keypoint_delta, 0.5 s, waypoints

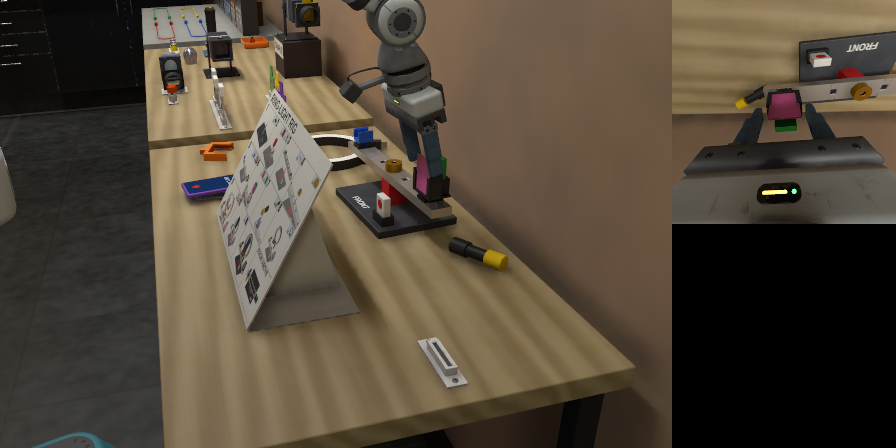R 128 358 946, 23 97 9, -34 0 94, 61. Base. Camera 1220, -1 44 90, 100 2 0

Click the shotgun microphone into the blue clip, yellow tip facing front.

R493468497
